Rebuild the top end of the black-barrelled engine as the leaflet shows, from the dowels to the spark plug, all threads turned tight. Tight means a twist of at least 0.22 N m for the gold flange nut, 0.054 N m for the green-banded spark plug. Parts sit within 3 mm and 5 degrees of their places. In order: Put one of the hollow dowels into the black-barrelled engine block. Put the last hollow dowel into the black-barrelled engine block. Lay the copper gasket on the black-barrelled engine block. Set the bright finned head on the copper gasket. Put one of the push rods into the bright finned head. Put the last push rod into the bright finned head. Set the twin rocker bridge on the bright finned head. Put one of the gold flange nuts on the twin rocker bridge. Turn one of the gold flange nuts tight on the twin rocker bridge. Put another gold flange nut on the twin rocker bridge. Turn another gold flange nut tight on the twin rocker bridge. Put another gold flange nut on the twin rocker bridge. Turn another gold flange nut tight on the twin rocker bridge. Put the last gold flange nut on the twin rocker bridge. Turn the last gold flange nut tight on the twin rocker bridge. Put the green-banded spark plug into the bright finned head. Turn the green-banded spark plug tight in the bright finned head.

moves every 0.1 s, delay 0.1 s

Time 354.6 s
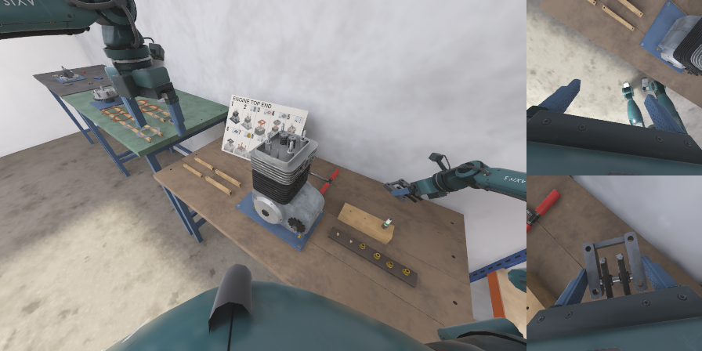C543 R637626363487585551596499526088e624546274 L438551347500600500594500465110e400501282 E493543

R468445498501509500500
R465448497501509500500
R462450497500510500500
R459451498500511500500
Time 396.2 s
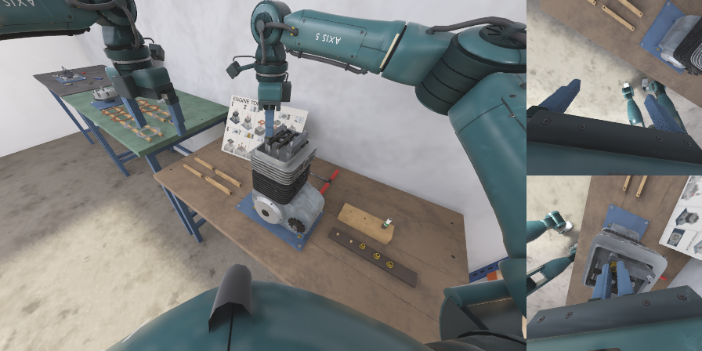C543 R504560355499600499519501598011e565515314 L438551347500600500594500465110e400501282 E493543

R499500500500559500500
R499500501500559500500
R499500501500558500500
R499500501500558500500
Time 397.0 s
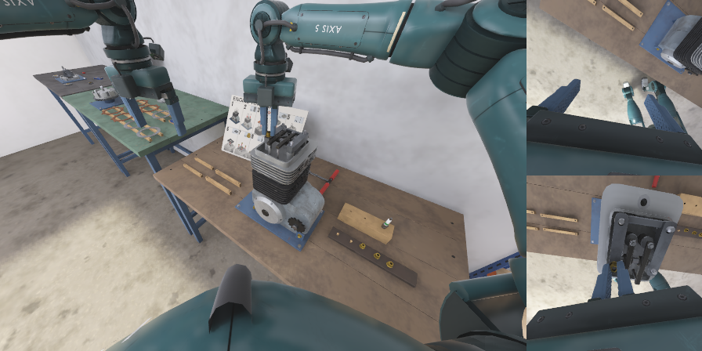C543 R503559355499600499592501460011e564508311 L438551347500600500594500465110e400501282 E493543

R500500501500559500500
R500500501500560499500
R501500501500555499510e495489495
R501500501500533500500
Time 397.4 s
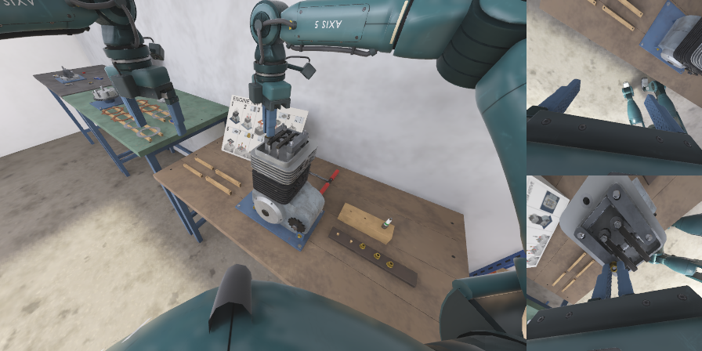C543 R503559355499600499526500404012e563504310 L438551347500600500594500465110e400501282 E493543

R500500500500511500500
hold
R500500500500496500500
R500500500500475500500
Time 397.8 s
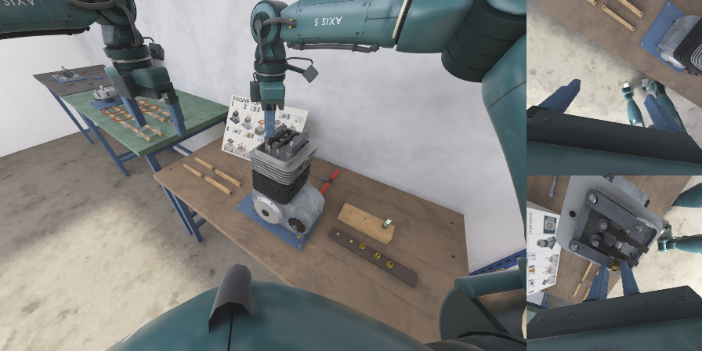C543 R503559355498600499508500400021e562502309 L438551347500600500594500465110e400501282 E493543

R500500500500453500500
R500500500500443500500
R500500500500442500500
R500500500500441500500
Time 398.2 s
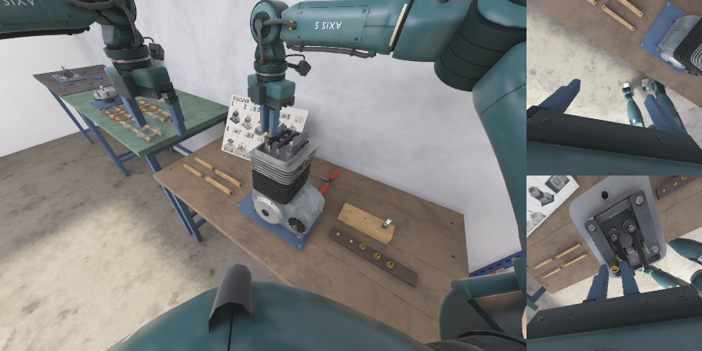C543 R504559355499600499570500429021e563505310 L438551347500600500594500465110e400501282 E493543

R500500500500441501500
R500500500500441501500e502506503
R500500500500441500500
R499500500501441500500
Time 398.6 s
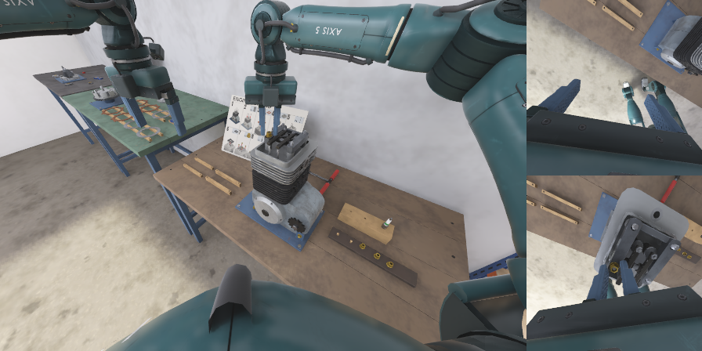C543 R503560355499600499600502509021e565509312 L438551347500600500594500465110e400501282 E493543

R500501500500441500500
R501500500500441500500
R500500500500442501500
R500500499500441500500
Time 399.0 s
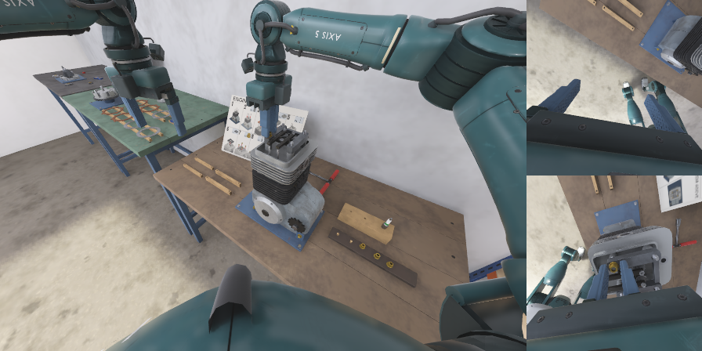C543 R504560355499600499555501584021e565513313 L438551347500600500594500465110e400501282 E493543

R500500500500440500500e500504501
R500500500500441500500
R500500500500441500500
R500500500500442500500
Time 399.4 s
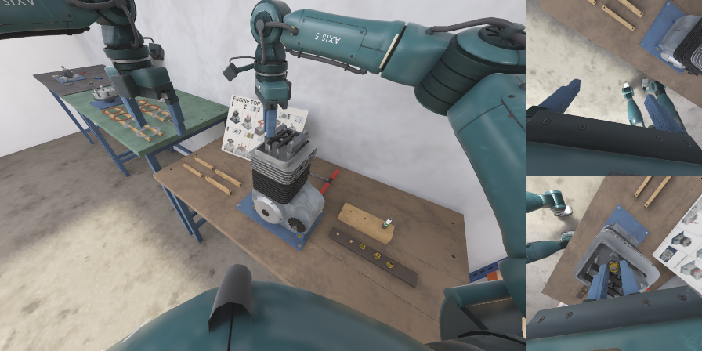C543 R504559355499600499468500595021e565515314 L438551347500600500594500465110e400501282 E493543

R500500500500442500500
R501501500500441500500
R500500500500441500500
R500500501500441500500
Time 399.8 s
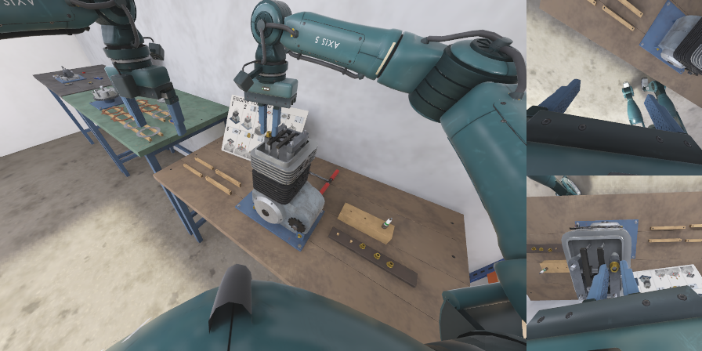C543 R504560355499600499406499534021e566518315 L438551347500600500594500465110e400501282 E493543

R500500501500441500500e499502501
R500500500500441500500
R500500500500446500479
R500500500500467500500
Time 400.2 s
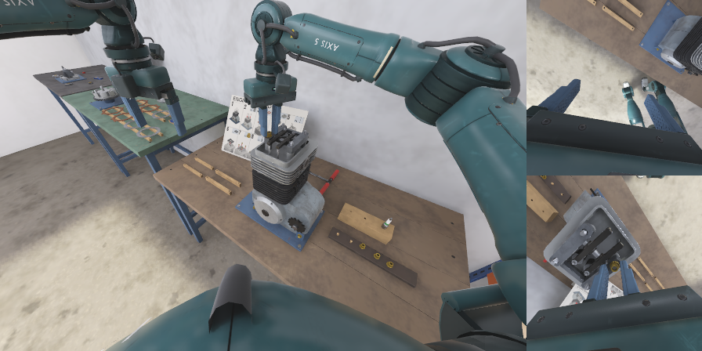C543 R504560355499600499414499449021e565520315 L438551347500600500594500465110e400501282 E493543

R500500500500488500500
hold
hold
hold
R501500501500526500500
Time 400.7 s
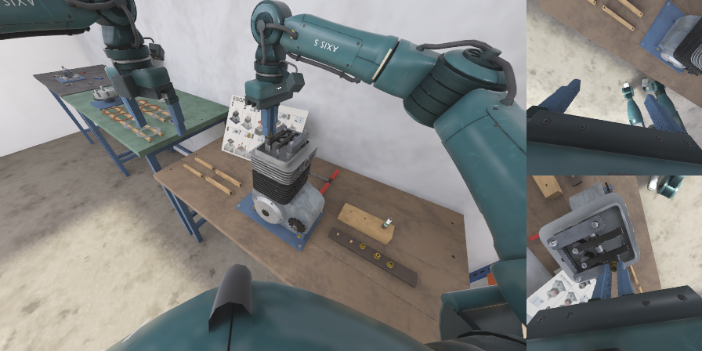C543 R503560355499600499426498432011e565521316 L438551347500600500594500465110e400501282 E493543

R501500500500550500500
R501500500500559500500
R501500500500560500500e501493498
R501500500500559500500
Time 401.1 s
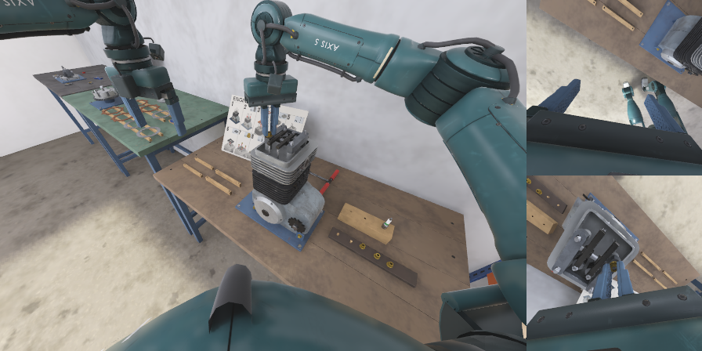C543 R504560355499600500401498485011e566520315 L438551347500600500594500465110e400501282 E493543

R500500500500558500500
R500500500499558500500
R500500500499559500500
R500500500500558500500e500492498
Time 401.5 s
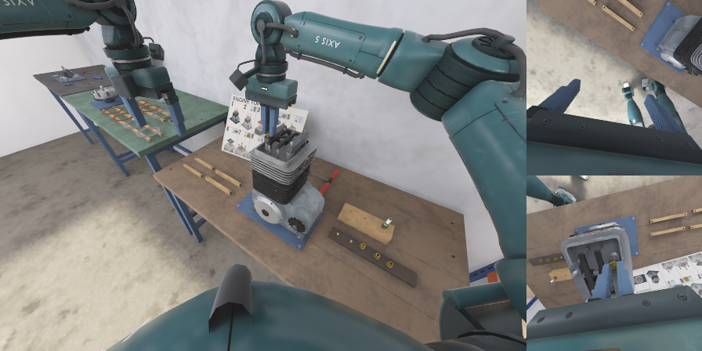C543 R504560355498600499427499568011e566517315 L438551347500600500594500465110e400501282 E493543

R500500500500558500500
R499500500500559500500
R499500500500559499500
R499500500500559500500
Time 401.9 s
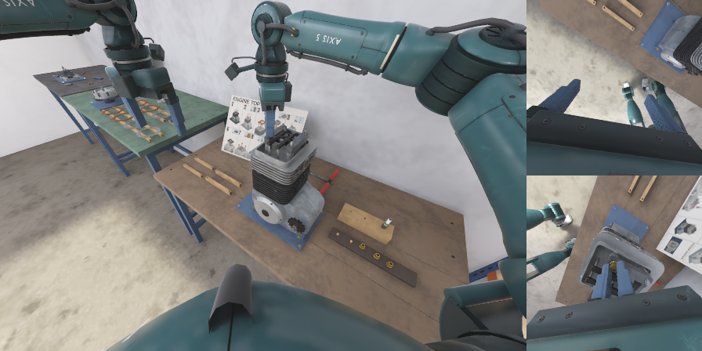C543 R504560355498600499506501600011e566515314 L438551347500600500594500465110e400501282 E493543

R499500500500558500500e498491497
R499500501500558500500
R499500501500559500500
R499500501500559500500
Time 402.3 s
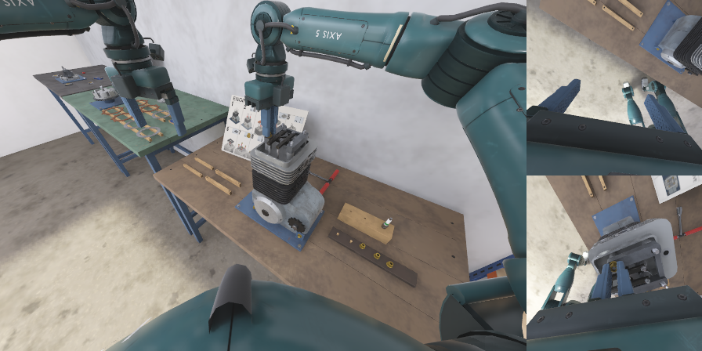C543 R504560355499600499582501558011e565511313 L438551347500600500594500465110e400501282 E493543

R499500501500558500500
R499500501500559500500
R500500501500558499500e496490496
R500500502500559499500
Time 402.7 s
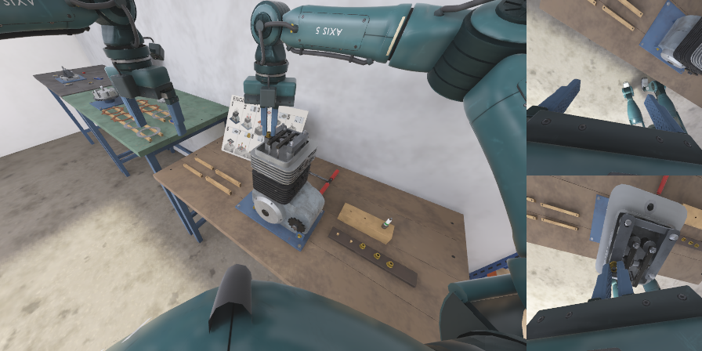C543 R503560355498600499596501472011e565509312 L438551347500600500594500465110e400501282 E493543

R500500502500559499500
R500500501500558500500
R501500501500558500500
R501500501500559499500e495488494
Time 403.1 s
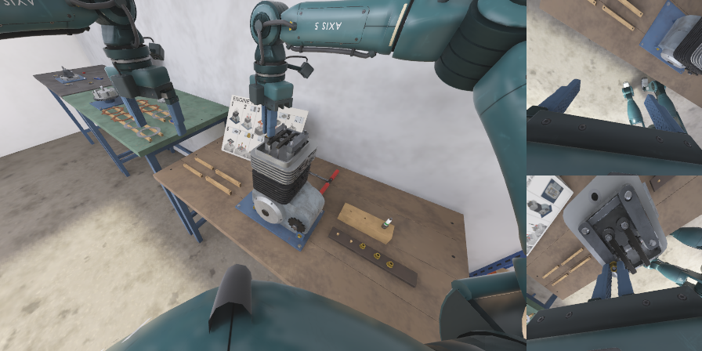C543 R503560355498600499539500408011e563505310 L438551347500600500594500465110e400501282 E493543

R501501501500555499500
R501501501500534499500
R500500500500487500500
hold
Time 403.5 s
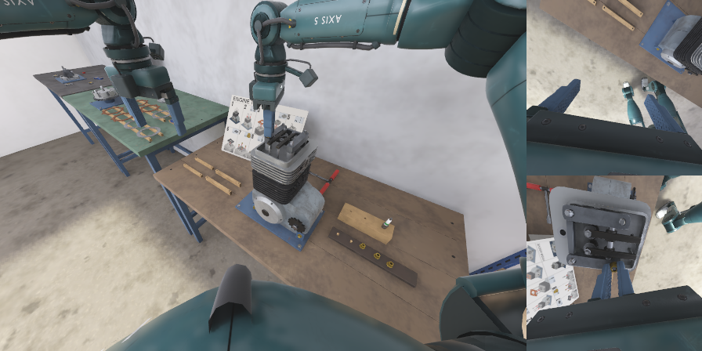C543 R504559355499600499469499405012e562501308 L438551347500600500594500465110e400501282 E493543

hold
hold
hold
R500500500500500500511
hold
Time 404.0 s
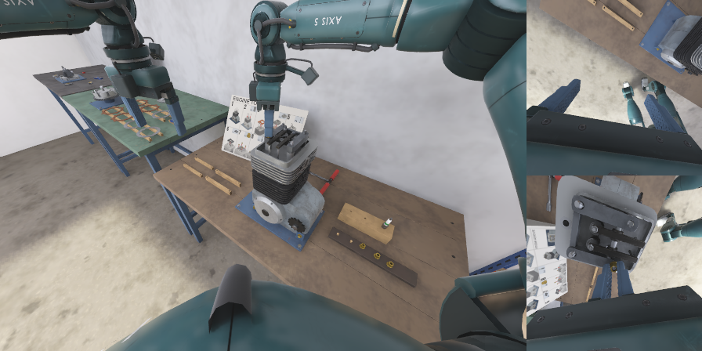C543 R503559355498600499488499401011e562502309 L438551347500600500594500465110e400501282 E493543

hold
R500500500
hold
hold
R502489499500499500500
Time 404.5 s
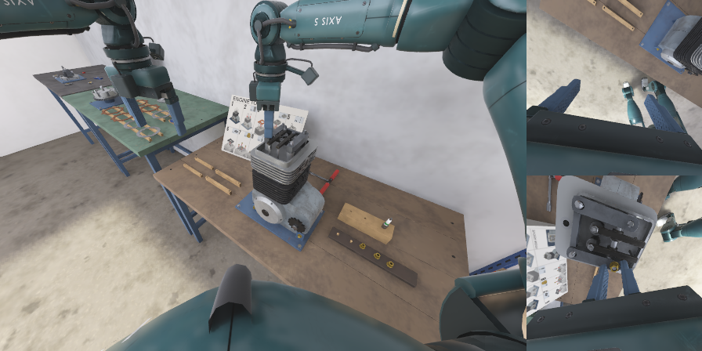C543 R503560355498600499488499401022e562502309 L438551347500600500594500465110e400501282 E493543

R505478497500497500500
R517473491500492500500
R531476483500487500500
R545488475500483500500
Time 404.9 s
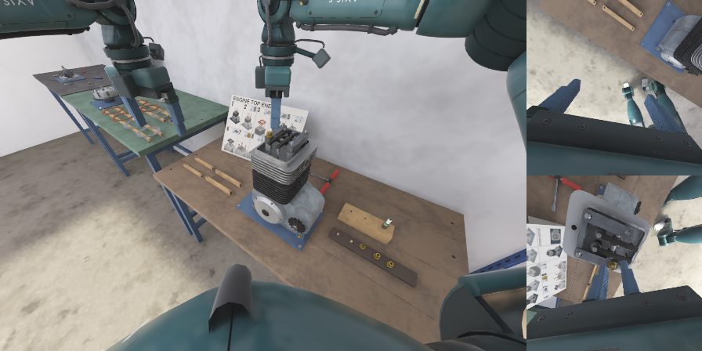C543 R509551352499600499497499400022e566499306 L438551347500600500594500465110e400501282 E493543

R553502470500479499500
R556514469499476499500
R555522469499473499500
R552528471499471499500e553522474
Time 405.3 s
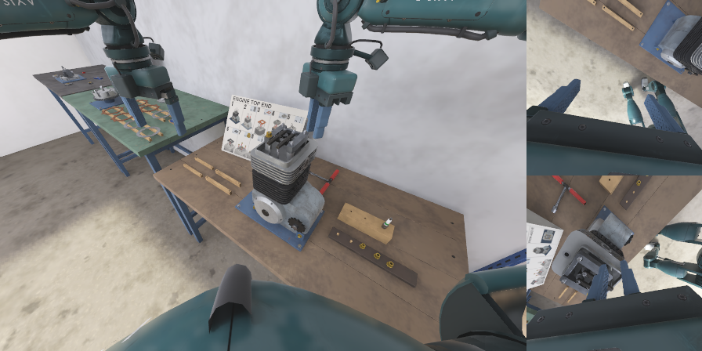C543 R531553339499600499529500404022e590500298 L438551347500600500594500465110e400501282 E493543

R552533472499468499500e550527471
R550536473499465499500e547533470
R548539473499463499500e542537468
R545542475499463499500e537538465
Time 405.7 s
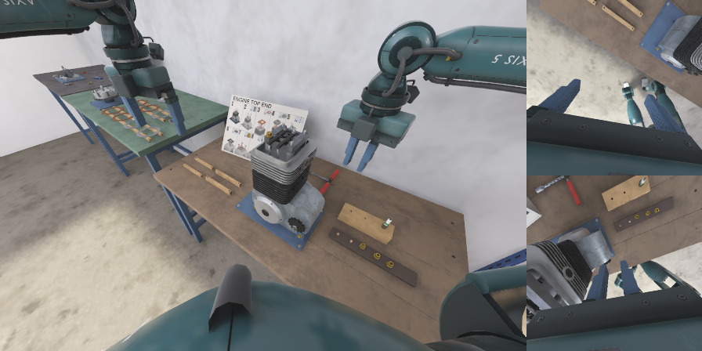C543 R553567326500600499572500430022e612512285 L438551347500600500594500465110e400501282 E493543

R543545476499463499500
R541547477499464500500
R539548478499465500500
R536551479500467500500
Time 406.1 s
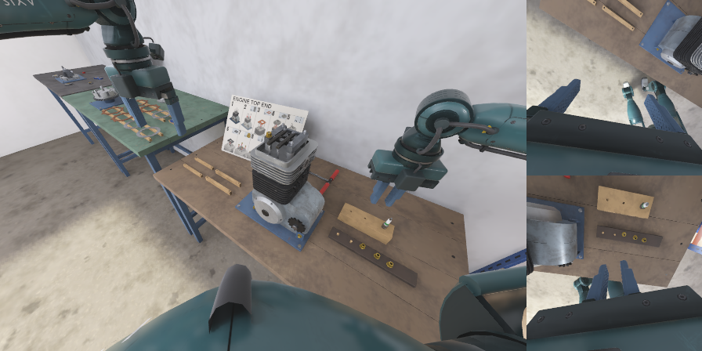C543 R572588315500600499598500479022e626530268 L438551347500600500594500465110e400501282 E493543

R534552481500470499500
R532555482500472499500
R529555484500475500500
R526555486500478500500e503502481
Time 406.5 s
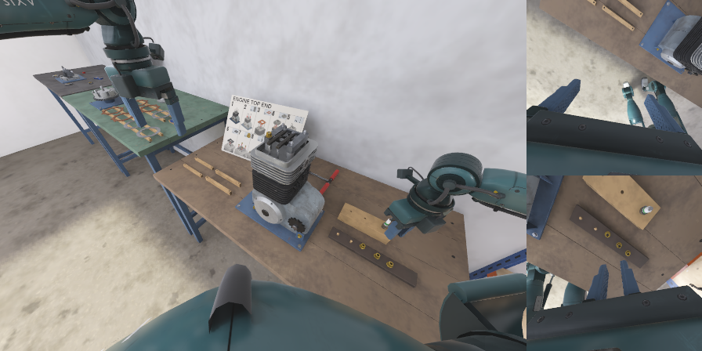C543 R586612306500600500597500523022e631543250 L438551347500600500594500465110e400501282 E493543

R523553487500481500500e501496492
R516541490500486500500e501496500
R510527494500491500500
R505513498
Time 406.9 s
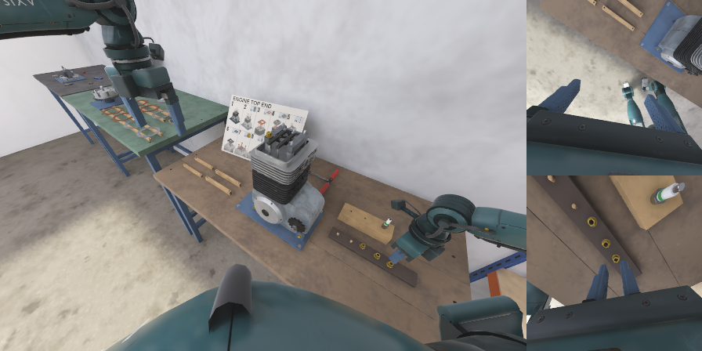C543 R595632301500600500588500547022e631543245 L438551347500600500594500465110e400501282 E493543

hold
R500500500
hold
R500501500
R499507500
R499513500500499501500
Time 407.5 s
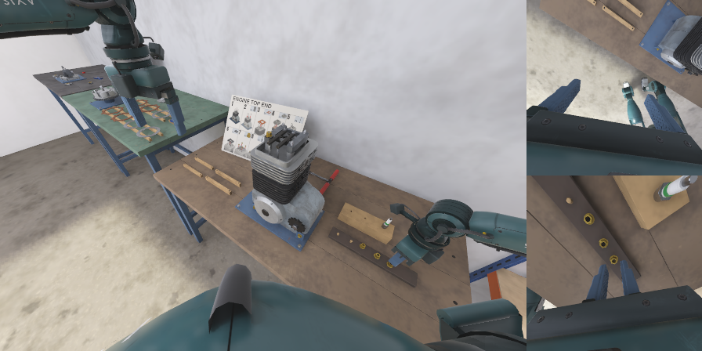C543 R596634300500600500588500548022e631542246 L438551347500600500594500465110e400501282 E493543

R499515500
R500514500
R500510500
R500506500
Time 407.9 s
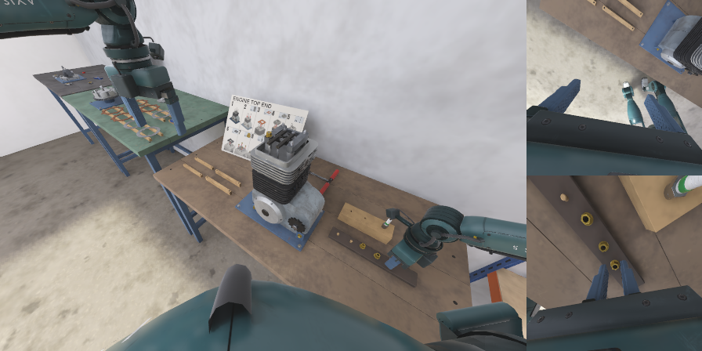C543 R596640300500600500587500549022e631542250 L438551347500600500594500465110e400501282 E493543

hold
hold
R499500501500500500486
hold
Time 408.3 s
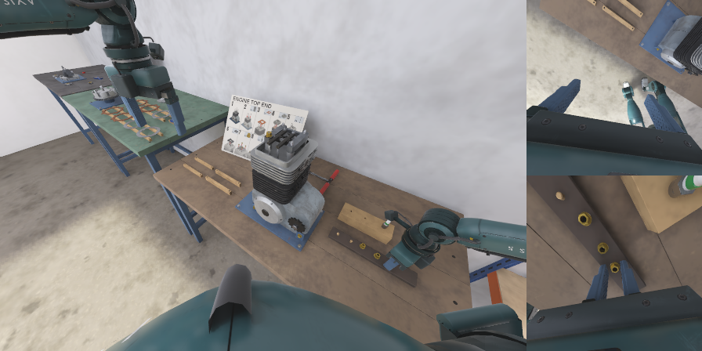C543 R596642300500600500587500549022e631543251 L438551347500600500594500465110e400501282 E493543

R500500500
hold
hold
R500500500500500500495
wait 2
R500489500500497500500
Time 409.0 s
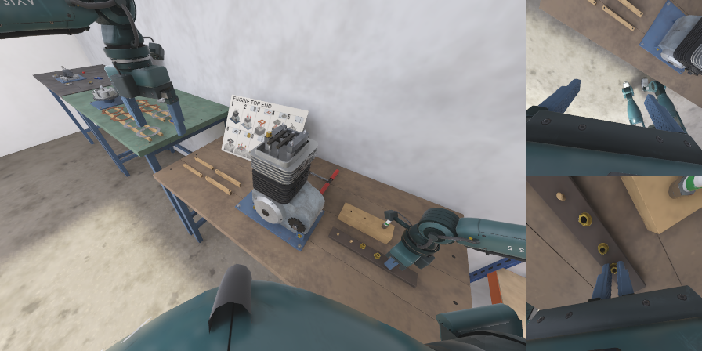C543 R596642300500600500587500549011e631543251 L438551347500600500594500465110e400501282 E493543

R499476501500494500500
R496461504500485500500
R491450508500475499500
R485444512499468499500
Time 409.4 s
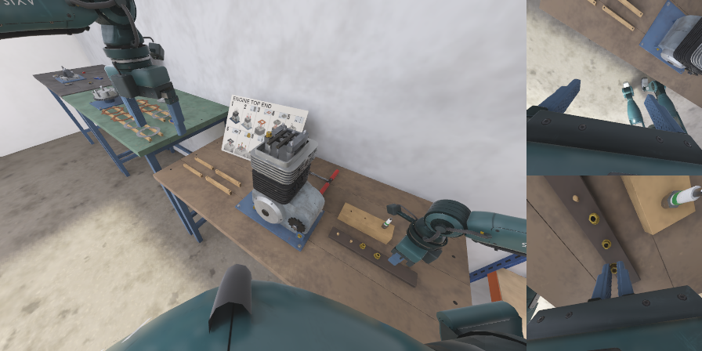C543 R595632301499600500581500559011e631542246 L438551347500600500594500465110e400501282 E493543

R480445516499464499500
R477448519499460499500
R474450521499456499500
R473455521499455500500
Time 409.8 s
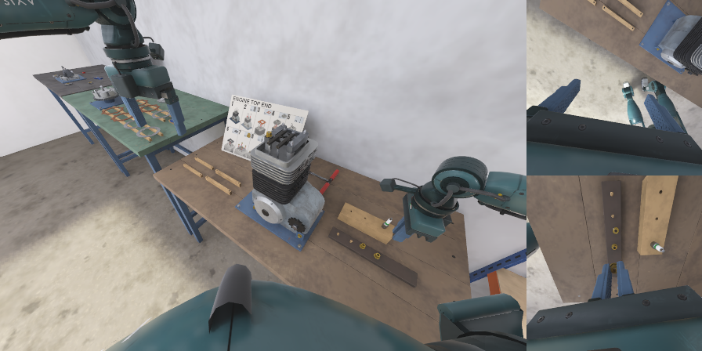C543 R587608308500600500539500592011e631541249 L438551347500600500594500465110e400501282 E493543

R473460522500455500500
R474463522500455500500
R474466521499455500500e487486536
R473468521499456500500e485483535
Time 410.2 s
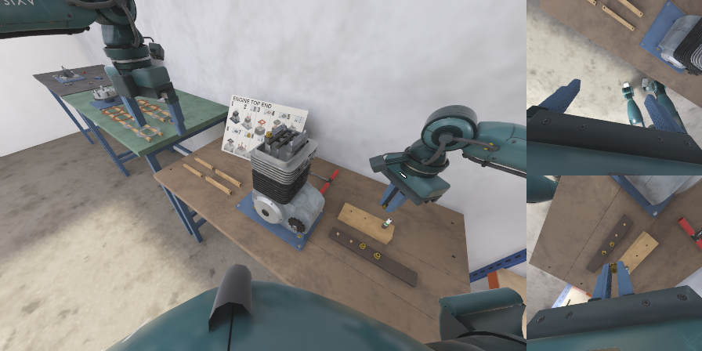C543 R575589318500600500471500596011e628537265 L438551347500600500594500465110e400501282 E493543

R473469522500456500500e482482534
R472469523500455500500
R469469525500455500500
R467469526500456500500
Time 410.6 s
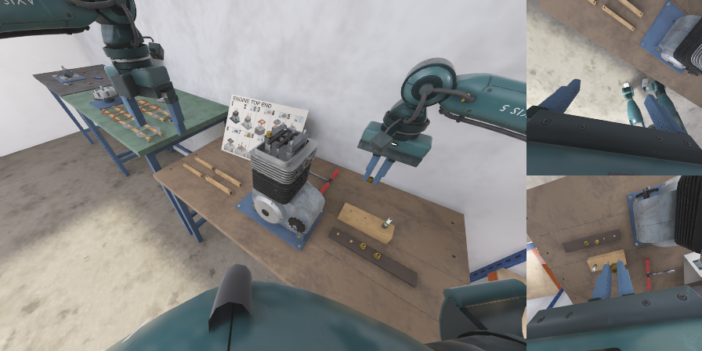C543 R563575328499600500417499556011e620529280 L438550347500600500594500465110e400501282 E493543

R464468529500456500500
R460469532500457500500
R458471534500460500500
R457475534500464500500e452483531
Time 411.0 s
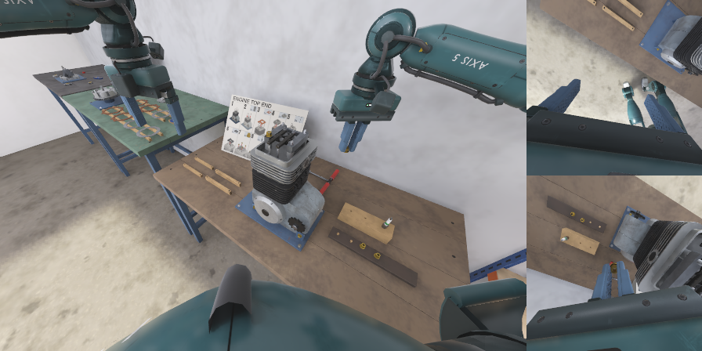C543 R548561341499600500400499493011e605522297 L438550347500600500594500465110e400501282 E493543

R458480533500469500500
R467489526500478500500
R478496518501486500500
R490499510501493500500
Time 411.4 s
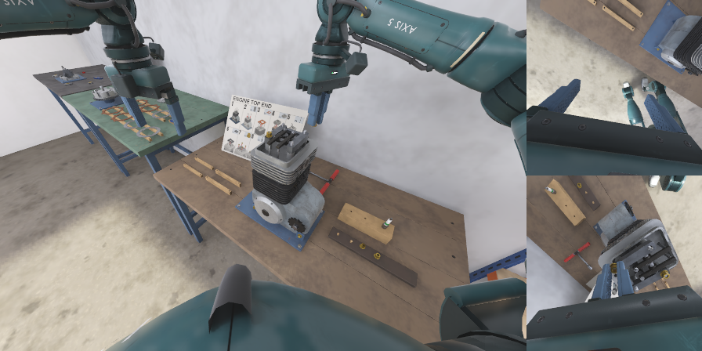C543 R531552355499600498414498449011e585517309 L438551347500600500594500465110e400501282 E493543

hold
hold
hold
R500500500
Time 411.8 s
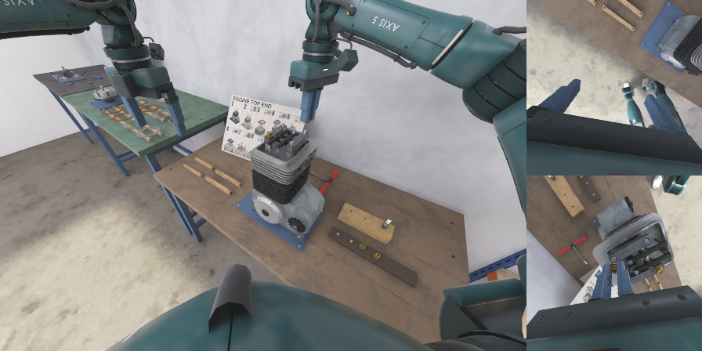C543 R528552358499600499417499444011e582517310 L438551347500600500594500465110e400501282 E493543

hold
R500503500
R501508500
R501511500
R501512500
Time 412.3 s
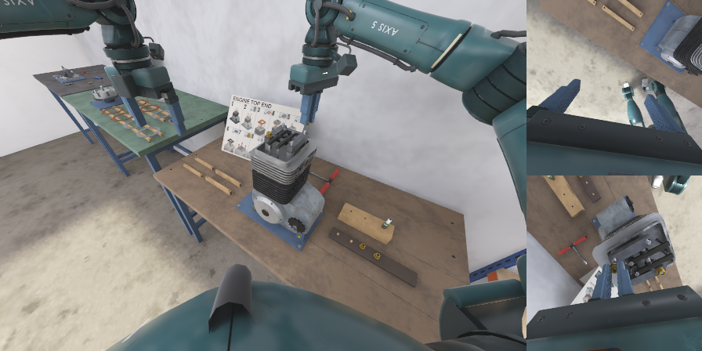C543 R528554358499600499417499444011e582517310 L438551347500600500594500465110e400501282 E493543

R500511500
R500507500
R500505500
R500505500
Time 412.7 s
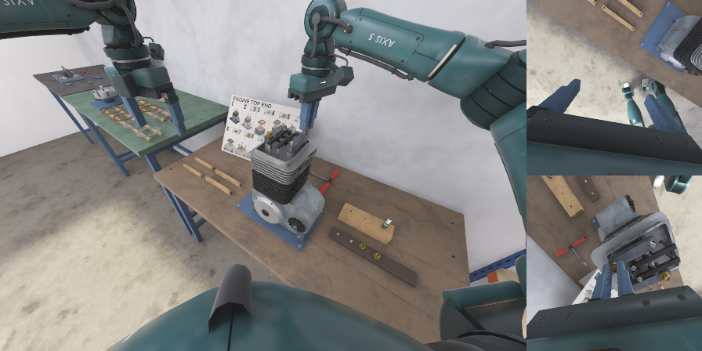C543 R528558358499600499417499444011e583520310 L438551347500600500594500465110e400501282 E493543

R500504500
hold
hold
R500502500500525500500
R499502500500550500500
